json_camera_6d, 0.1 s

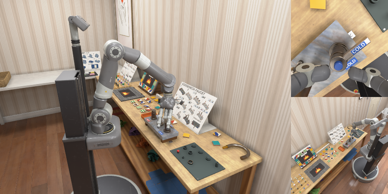R 151 156 1358, 2 92 38, -32 37 -87, 27, tips 0 -27 158, 30 124 157, 0 24 160, -30 125 157. Base. Camera 822, -1 -92 -39
{"arm": {"position": [0.151, 0.156, 1.358], "rotation": [0.949, 0.099, -0.301, -0.316, 0.370, -0.874], "gripper": 0.027, "thumb": [0.000, -0.027, 0.158], "index": [0.030, 0.124, 0.157], "middle": [0.000, 0.024, 0.160], "ring": [-0.030, 0.125, 0.157]}, "base": [0.000, 0.000, 0.000]}

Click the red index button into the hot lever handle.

{"arm": {"position": [0.157, 0.143, 1.331], "rotation": [0.948, 0.099, -0.301, -0.316, 0.370, -0.874], "gripper": 0.028, "thumb": [0.000, -0.027, 0.158], "index": [0.030, 0.124, 0.158], "middle": [0.000, 0.024, 0.160], "ring": [-0.030, 0.125, 0.157]}, "base": [0.000, 0.000, 0.000]}
